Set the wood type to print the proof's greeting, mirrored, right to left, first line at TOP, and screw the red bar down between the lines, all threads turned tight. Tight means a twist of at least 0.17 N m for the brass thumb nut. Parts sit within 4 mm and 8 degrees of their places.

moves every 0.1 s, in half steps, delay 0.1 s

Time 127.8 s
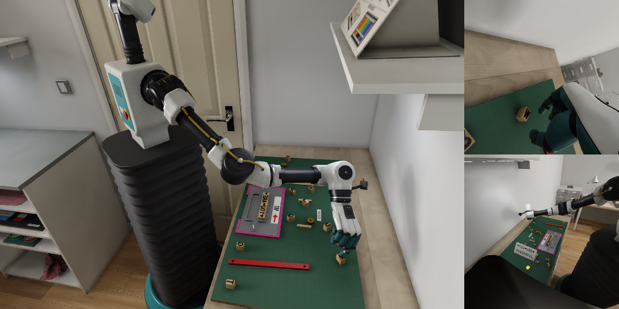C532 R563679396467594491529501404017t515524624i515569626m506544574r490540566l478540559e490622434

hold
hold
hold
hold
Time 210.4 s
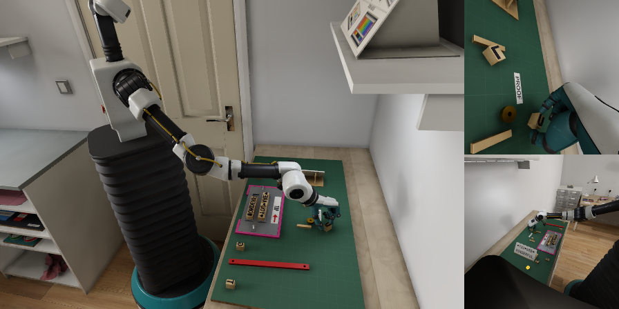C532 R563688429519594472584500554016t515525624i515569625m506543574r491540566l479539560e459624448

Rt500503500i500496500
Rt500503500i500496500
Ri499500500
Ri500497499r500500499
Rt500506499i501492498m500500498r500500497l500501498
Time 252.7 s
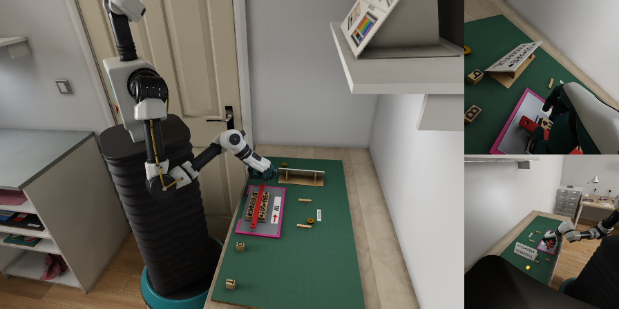C532 R512676483501600500597499477016t517525606i517569608m506544574r490540566l479539559e418652457

hold
hold
Rt500500501i500501502m500500501
Rt501495509i500508511m499501512
Rt501482517i501522517m498510532
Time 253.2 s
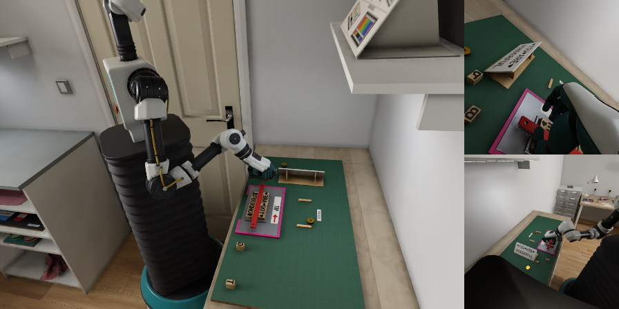C532 R512676483501600500597499477017t517525607i517570609m506544575r490540566l478539559e418652456

Rt501471516i504531513m499539547
Rt498470507i505524505m501559537
Ri506511500m502545518
Ri504505499m502526502
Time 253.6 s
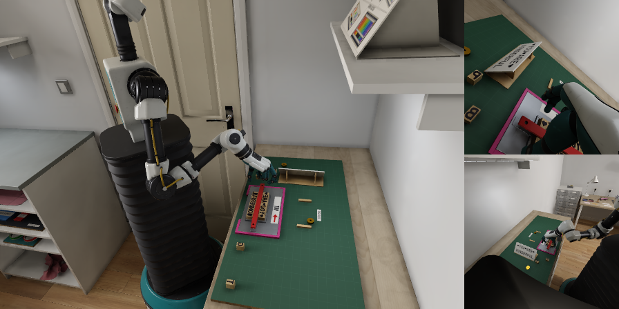C532 R512676483501600500597499477087t517494624i521602625m505589625r490540566l478539559e418652456

Rt499496499m500511499
Rm500507500
R508498505500498500500t499514501i500488501m500490500
R533498512500488502500t500517501i500484501
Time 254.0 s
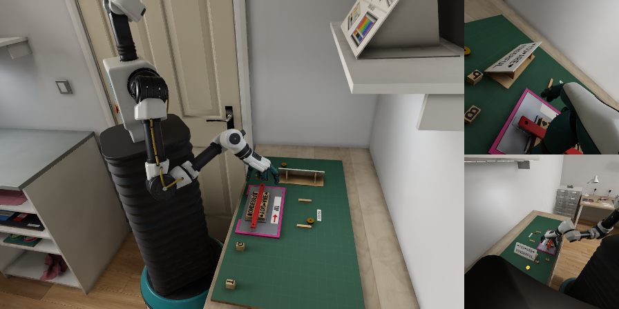C532 R512676483501600500597499477096t515488623i524605624m506606625r490540566l478539559e418652456

R563498518500478502500t500515501i500486501m500488500
R596500526500464500500t500513500i500489500m500488500
R610502529500460500500t500515500i500488500m500488500
R602500528500462500500t500514500i500489500m500488500
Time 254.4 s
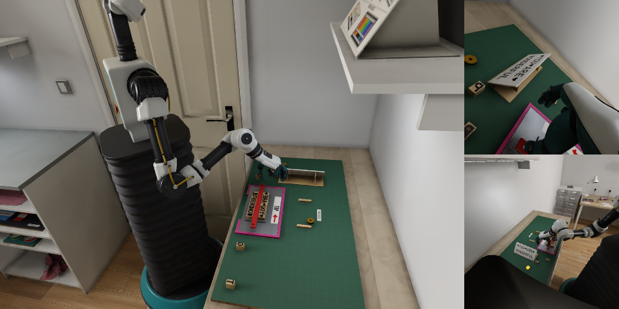C532 R525676487500600500600500494063t515509624i524586626m506588625r490540566l478539559e428651456

R577498521500472500500t500511500i500488500m500488500
R541496512500484498500t500503500i500495500m500488500
R512496505t500502500i500494500m500495500
Rt500502500m500496500
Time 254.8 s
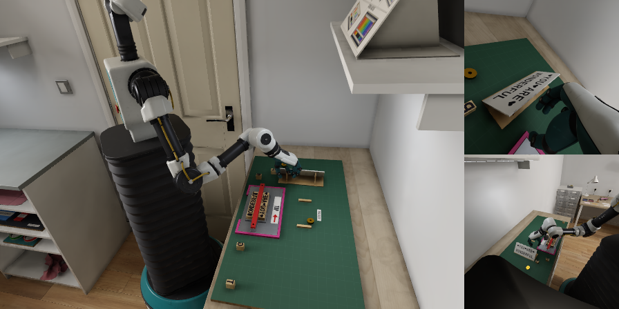C532 R538676490499600500599501510038t515520624i524574626m506573625r490540566l478539559e442650458

Rt500500499i500498500m500499500
Rt500505499i500497499m500496499r500500498l501501499
R500498502t500499500i500499500m500499500r500500499l501500500
Rt500504500i500497500m500498500 B499500498
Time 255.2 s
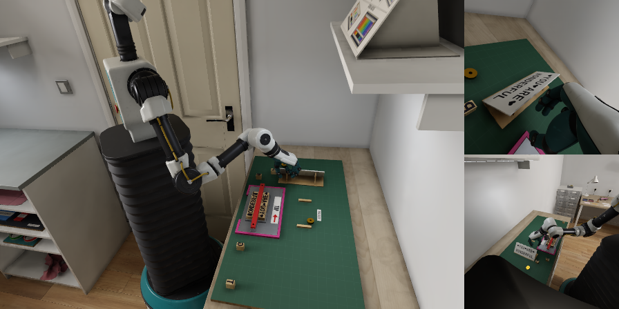C532 R538676490500600500599500510032t515523624i524570625m506570625r490540565l479539559e442650458

Rt500504500i500498500m500498500r500500497l500500498 B494498488
Rt500500501i500501500m500501500r500500501l500500501 B487495472
Rl500500501 B479492455
Rt500498500r500500502 B473491442
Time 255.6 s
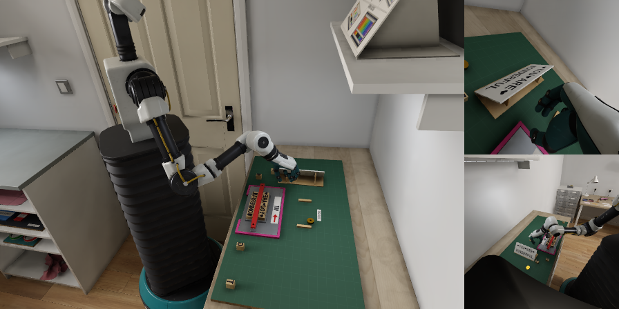C532 R534677481500600499600500505030t515525624i524569625m506569625r490540565l479539559e438650455

B468490434
B467489431
B469490436
B474492444
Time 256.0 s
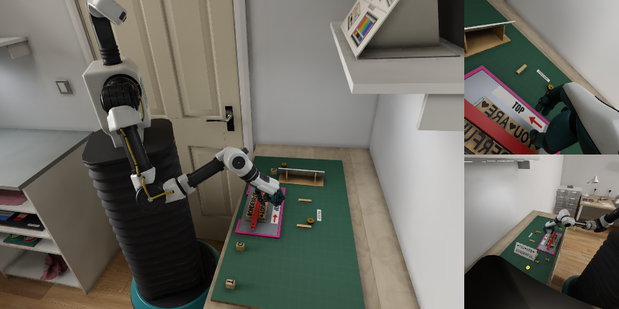C532 R512676445500600500599500486032t515524624i524570625m506571625r490540566l479539559e415649439

B481494458
B489496475
hold
hold
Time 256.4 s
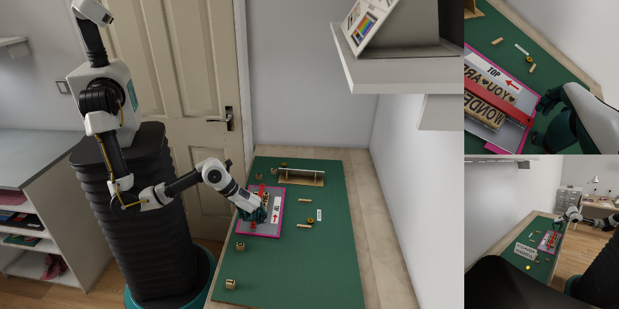C532 R498676429500600500597500476032t515524624i524570625m506571625r490540566l479539559e398650433

hold
hold
hold
R498500506
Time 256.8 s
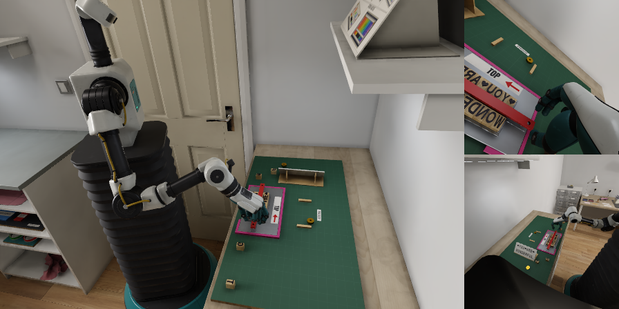C532 R499677430500600500597500476032t515524624i524570625m506571625r490540566l479539559e398650432

R501506514
R505514522500498500500
R508520526
R507516524500498500500
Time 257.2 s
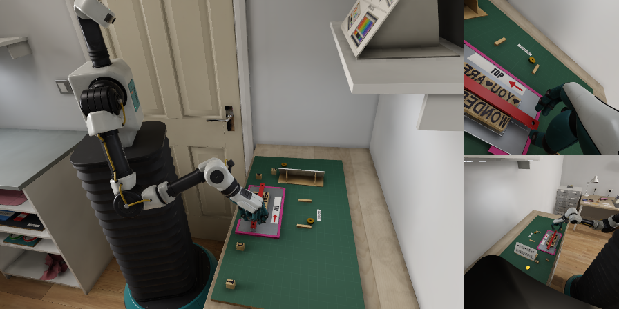C532 R499679432500600500597500477032t515524624i524570625m506571625r490540566l479539559e398651435

R505512520
R501514510
R498520506
R498516502
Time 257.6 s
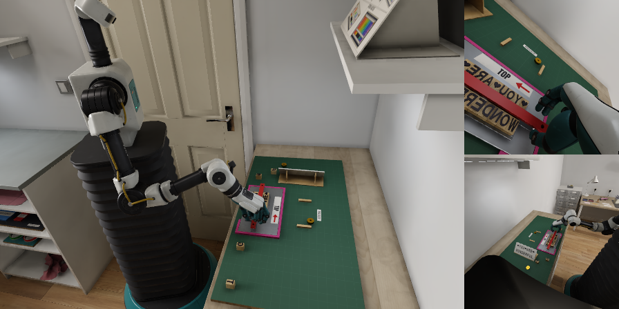C532 R500682435500600500597500477032t515524624i524570625m506571625r490540566l479539559e399652440

hold
hold
hold
Rt500504500i500495500m500495500
hold
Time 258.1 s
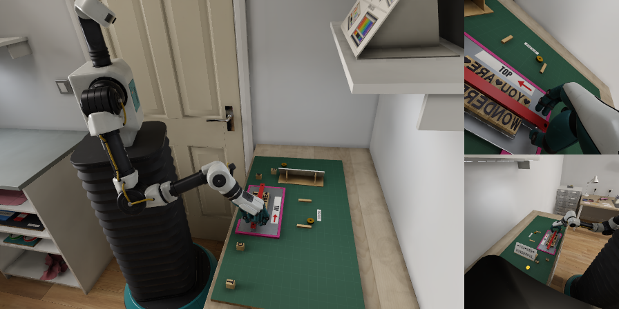C532 R500684435500600500597500477032t515524624i524570625m506571625r490540566l479539559e398653441

Rt500504500i500495500m500495500
Rt500503500i500494500m500495500
Rt500503500i500495500m500495500
Rt500503500i500494500m500495500
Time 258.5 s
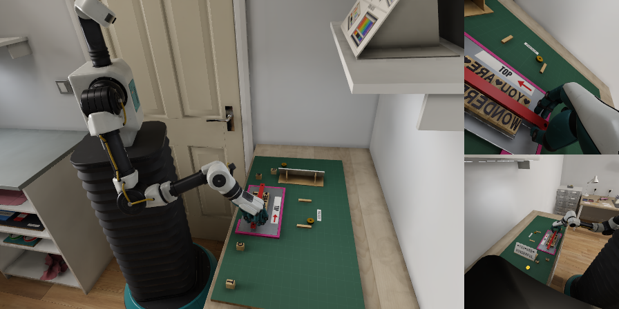C532 R500684435500600500597500477020t515528624i524563626m506564625r490540566l479539559e398653441

Rt500503500i500494500m500495500
Rt500501500m500495500
Rt500505499i499497499m500498499
Rt501515495i498494497m499495497r500500498l500500498
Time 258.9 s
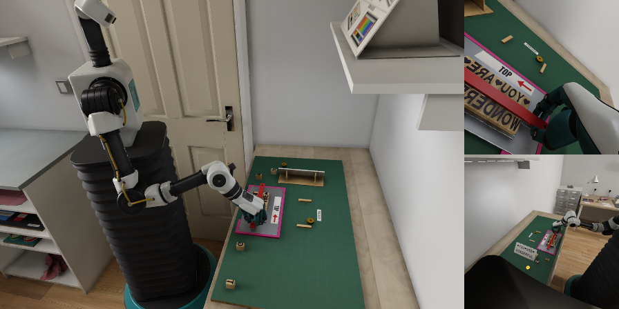C532 R500684435500600500597500477015t515529625i524559626m506559626r490540566l479539559e398653441

Rt502525491i498490495m499491495r500500497
R498498502t503525491i498488495m499490495r500500497l501500497
Ri498487495m500489494r500500497
Rr500500497l501501497
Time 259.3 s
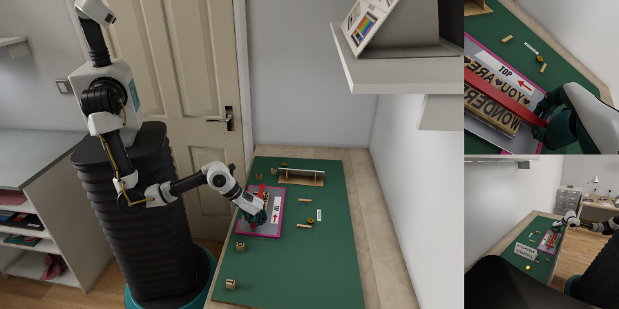C532 R500684435500600500597500477012t515532624i524559625m506559625r490540563l479539557e398653441

Rm500489495r500500497
Rt502524491r500500497l500500498
Rr500500497l500500498
hold
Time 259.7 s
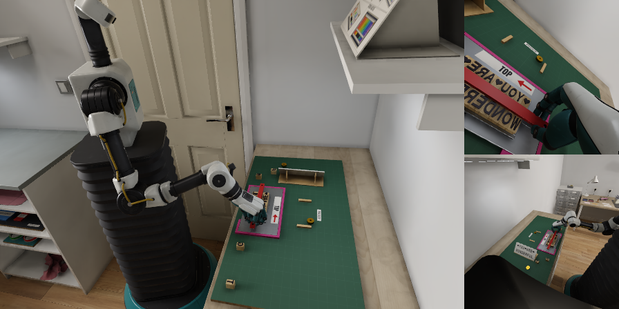C532 R500684435500600500597500477012t516532624i524559625m507559625r490540560l479540554e398653441

hold
Rr500501498l500501498
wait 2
R500496504r499502499l500501499
R502496506502500500500
R502496508504502500500
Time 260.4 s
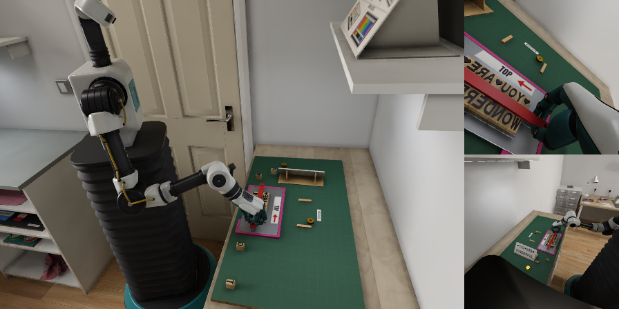C532 R500684435500600500597500477012t515532624i524559625m507559625r490541556l478541551e398653441

R502498508
R500500506502502498500
R500500504502502498500
R498502502
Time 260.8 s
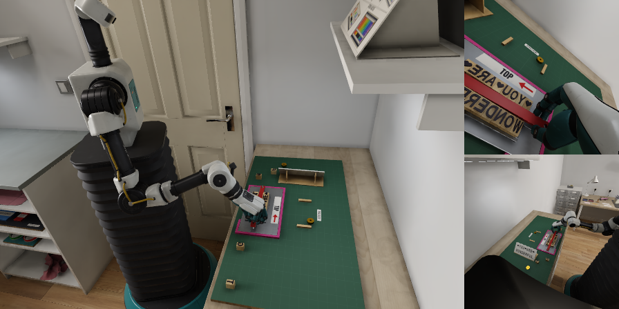C532 R501684436501600502597500476012t515532624i524559625m507559625r490542556l478542551e398653442

R498502502502498500500
R498504500502496500500
R500504500502494500500
R500506502
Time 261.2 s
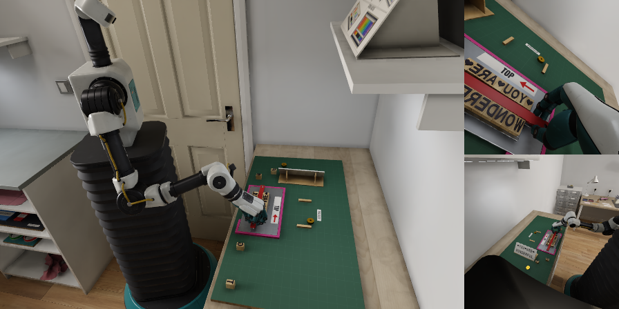C532 R501685436501600503597500477012t515532624i524559625m507559625r490542556l478542551e398653441

R500508502502500500500
R498508504
R498508502
R500506502
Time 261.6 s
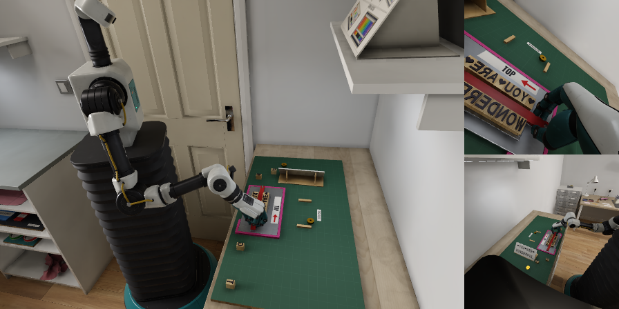C532 R501687436501600504597500477012t515532624i524559625m507559625r490542556l478542551e397653440

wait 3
Rt502519494i498491497m499492497r500501500
Rt501506498i499497499m499497499
Rt500499500i500501500m500501500r500499500
R498498502t500497500i500503500m500503500r500499500
Rt500496500i500505500m501505500
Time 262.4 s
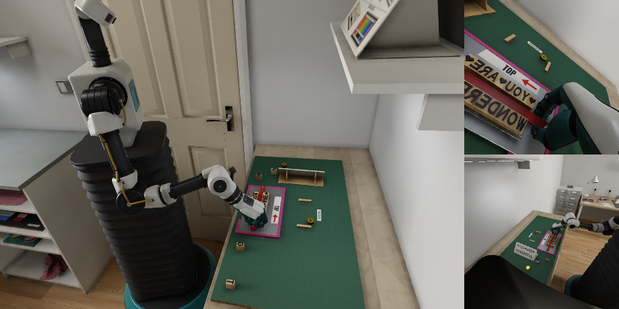C532 R501688436501600504597500477014t516530624i524560625m507559625r490542556l478542551e397653441

Rt500491500i500511500m500512500r500499504l501498502
Rt500494500i500509500m500513500l500498505
Rt500497500i500505500m499511500r500499507l500499504
Rm499506500l500499506
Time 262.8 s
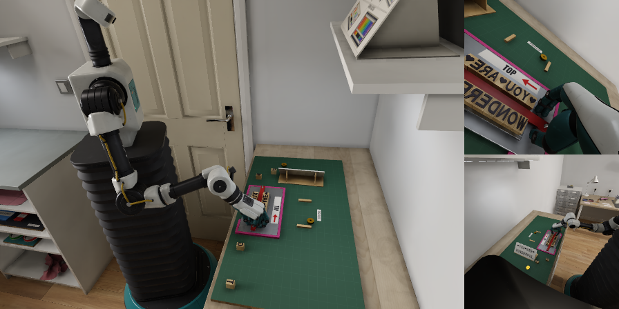C532 R501688436501600505597500477032t515523624i524569625m507570625r490541559l479540553e397653441

Rm499501500r500500504
R500496502r500500502l501499504
R500486502m499498501r500500502
R500474502m500497501
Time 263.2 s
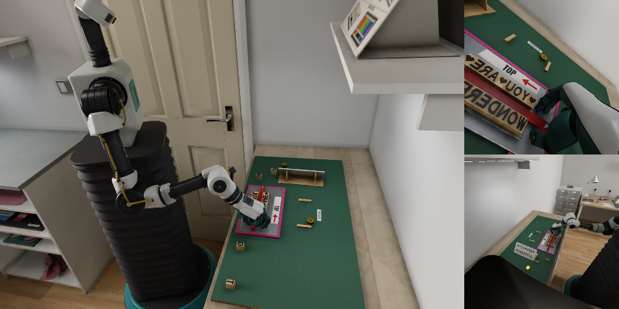C532 R501688436501600504597500477034t515523624i524570625m506574625r490540564l478539559e397653441

R504460502m500497500r500500501
R512454503m501497500
R530454502
R546460503
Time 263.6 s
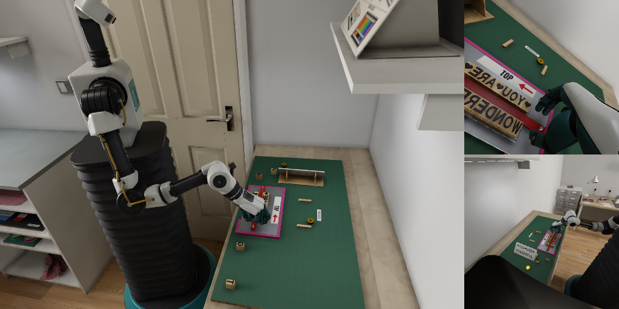C532 R502682436501600505597500477033t515523624i524570625m506571625r490540566l479539560e399652439

R552470503
R546476503
R528486502
hold
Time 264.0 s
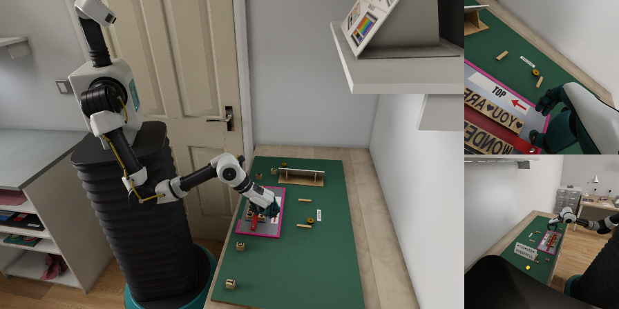C532 R510676436501600505597500478032t515523624i524570625m507570625r490540566l479539560e409650442

hold
hold
hold
hold
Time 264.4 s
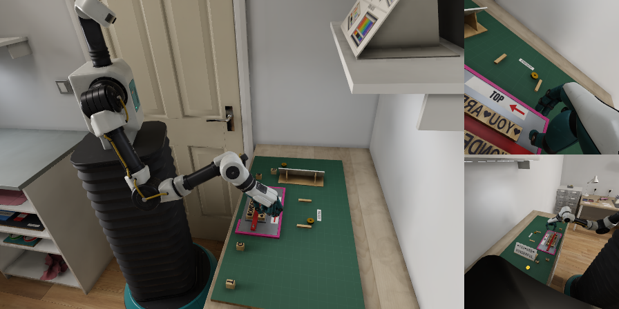C532 R512676436501600505597500478032t515523624i524570625m507570625r490540566l479539560e411650442

R498498502
R496498502
hold
hold
hold
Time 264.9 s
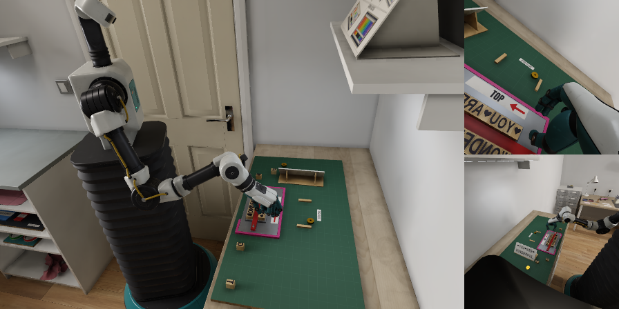C532 R512676436501600505597500477032t515523624i524570625m507570625r490540566l479539560e411650442

hold
Rt499497501i499506501m499496498
Rt499486502i497517502m498483486
Rt500474501i495527501m499476470
Rt501472499i494525498m501479456
Rt500478497i494518496m501490468
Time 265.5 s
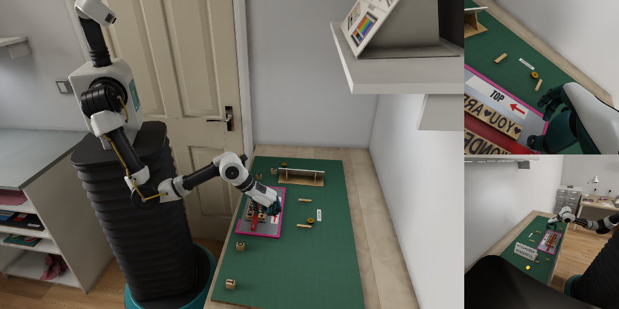C532 R512676436501600505597500477045t515510626i521587628m505553610r490540566l479539560e411650442

Rm501497483
Rm500499494
Rm500501496
R504498502t500505501i500494501m500501497
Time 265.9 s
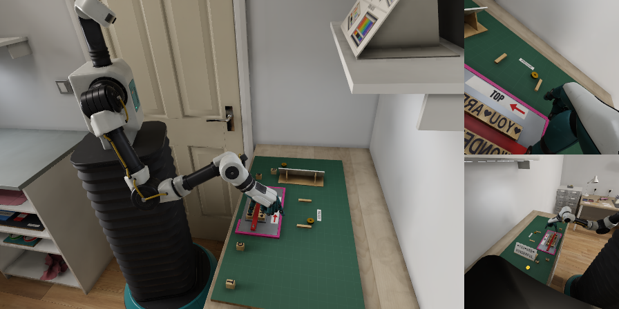C532 R512676436501600505597500477070t515488623i515605624m506543577r490540566l479539560e411650442

R522500503t500511501i500488501
R550504503498500498500t500515501i500486501
R590510502496500500500t500513500i500487500
R618514503496502500500t500512500i500487500
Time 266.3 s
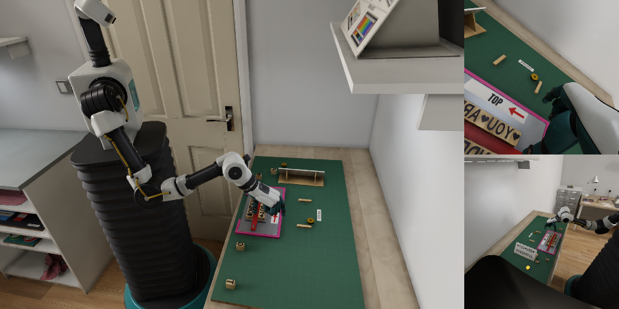C532 R516676436501600504597500477055t515499624i515593625m506544575r490540566l479539560e414649444

R624514502496502500500t500513500i500488500
R614512503496500500500t500513500i500488500
R598510502494500498500t500511500i500495500
R582506503t500502500i500495500
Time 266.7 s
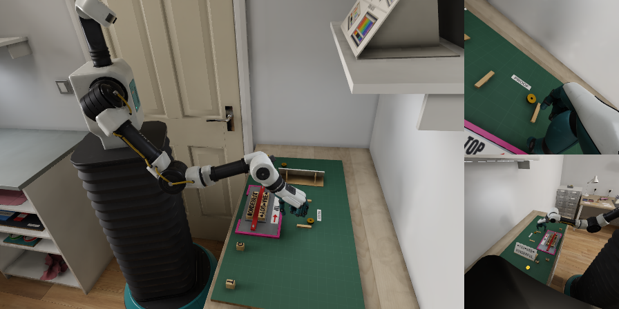C532 R538680436500600502597501477031t515514624i515578625m506544575r490540566l479539560e435640452

R560504502t500502500
R532500502t500499500i500498500
Rt501508499i501492499m500500498r500500499l500501499
R498496502498500500500t501501500i500499500m500500499r500500501l500501500
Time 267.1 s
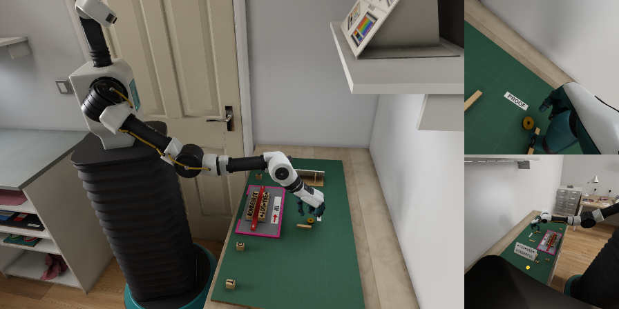C532 R551682437500600500597500477025t515519624i515574625m506543574r490540566l479539560e448628456

Rt500501500m500500501
R498496502m500500501r500500501
hold
hold
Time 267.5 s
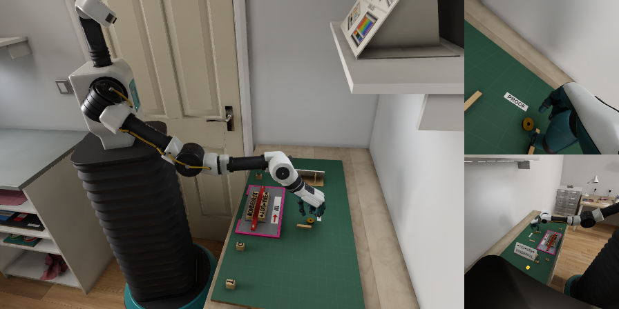C532 R551682437500600500597500477022t515521624i516572625m506543574r490540567l479539560e449628457

hold
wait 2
R496494500
hold
hold
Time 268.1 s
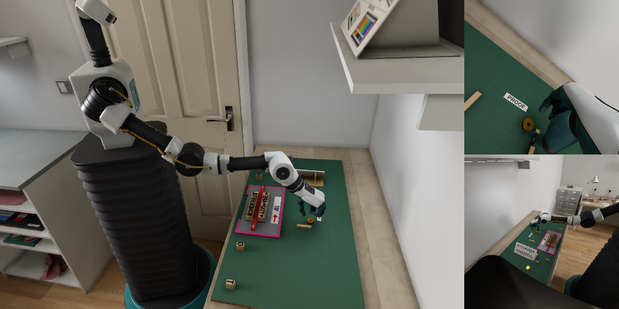C532 R551682437500600500597500477022t515521624i516572625m506543574r490540567l479539560e449628457

R496496502
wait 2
R498502504
R496510506
R496520508
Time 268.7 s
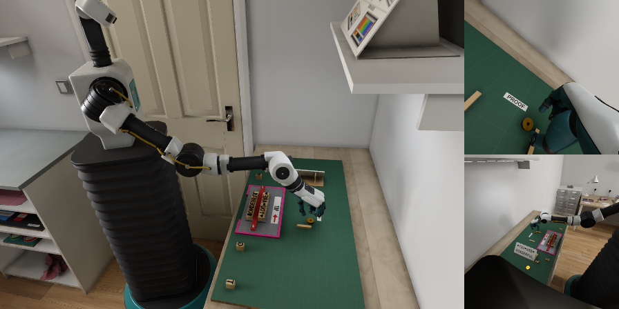C532 R551682437500600500597500477022t515521624i515572625m506543574r490540567l479539560e449628457

R496526508
R496528508
R496526506
R496518504
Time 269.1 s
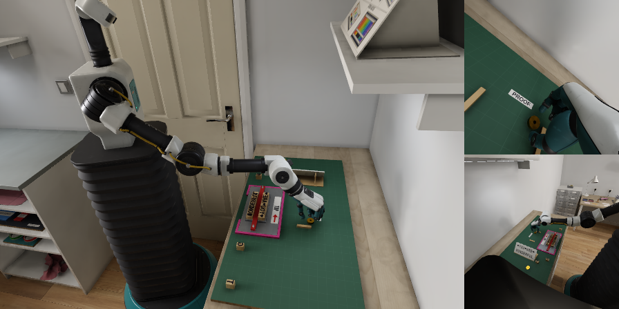C532 R551687438500600500597500477022t515521624i515572625m506543574r490540567l479540560e449627458

R498508502
hold
hold
hold
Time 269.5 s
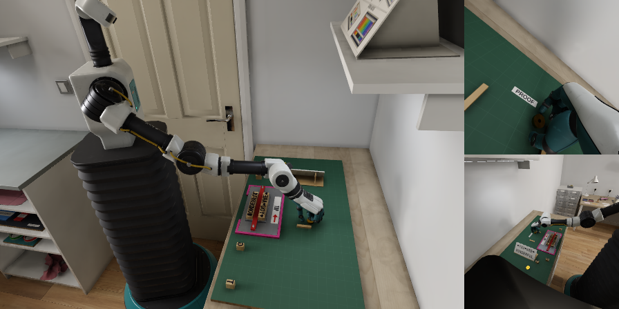C532 R551690438500600500597500477022t515521624i515572625m506543574r490540567l479540560e450627458

Rt500509500i500492500
Rt500503500i500498500r500500499
hold
Rt500504500i500495500
Rt500504500i499495500
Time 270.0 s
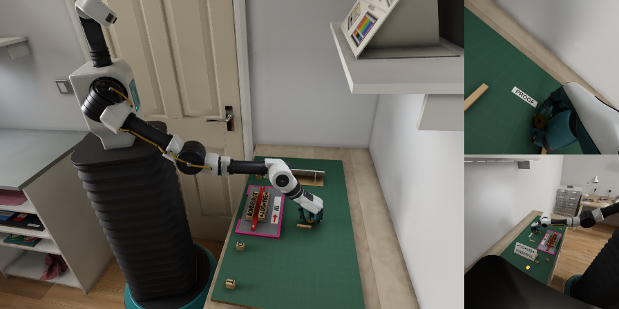C532 R551690438500600500597500477017t515525624i516569625m506543574r490540566l479539560e450627458

Rt500505500
Rt500501500
Rt500505499i501494499m500500499l500500499
Rt501509497i502490497m500500497r500500497l500500497
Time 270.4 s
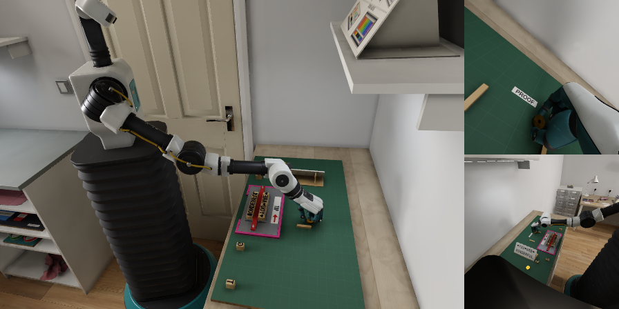C532 R551690438500600500597500477011t515528625i515565626m506543574r490540566l479539560e450627458

Rt501510497i502490497
Rt501510497i501490497m500500497r500500497l501500497
Rm500500497r500500497l501501498
Rm500500497l501501498
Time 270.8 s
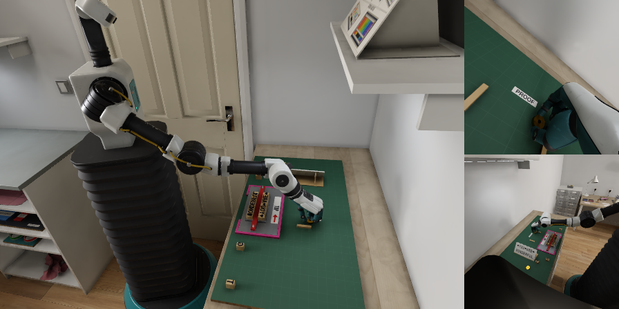C532 R551690438500600500597500477009t515529624i516563625m506543571r490540563l479540557e450627458

Rt501510498m500500497r500500497l500500498
hold
Rm500500497r500501497l500500498
R496492502
